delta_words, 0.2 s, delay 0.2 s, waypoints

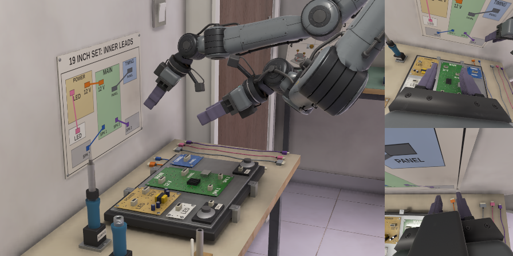R -119 443 1650, -58 80 13, 21 0 98, 36. L 39 401 1367, -79 53 31, 36 0 93, 54. Base. Camera 645, 0 30 95, 100 0 0

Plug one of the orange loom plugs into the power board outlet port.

R down 38 tipaway 0 L down 39 away 1 tipaway 0 B500500500
